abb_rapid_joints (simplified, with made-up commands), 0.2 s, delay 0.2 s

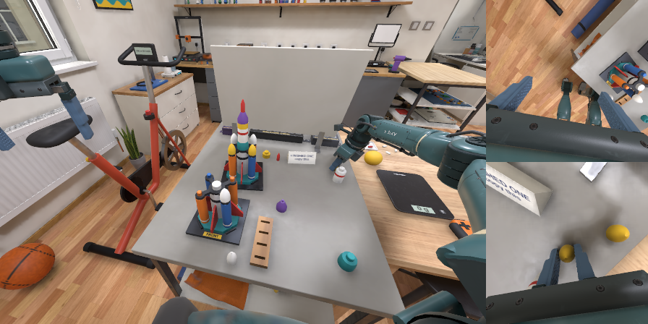R joints 80 59 -96 45 -73 65 -40, 550 -554 17, 23 10 -97, 38 -92 -1, 25. L joints 120 39 -97 83 -68 105 -135, 486 218 324, 0 0 -100, 0 -100 0, 110. Torso joints 328. Base. Camera 112 -26 489, 75 -24 -62, -30 -95 0
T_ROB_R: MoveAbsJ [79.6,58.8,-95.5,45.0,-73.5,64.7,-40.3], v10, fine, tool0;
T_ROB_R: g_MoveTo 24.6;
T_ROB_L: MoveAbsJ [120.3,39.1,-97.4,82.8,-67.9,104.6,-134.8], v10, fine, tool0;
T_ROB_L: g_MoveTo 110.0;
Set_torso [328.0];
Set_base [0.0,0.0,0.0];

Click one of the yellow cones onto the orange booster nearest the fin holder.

T_ROB_R: MoveAbsJ [88.2,64.4,-95.9,59.6,-79.7,70.4,-29.7], v300, fine, tool0;
T_ROB_R: g_MoveTo 0.2;
Set_base [0.0,0.1,0.0];
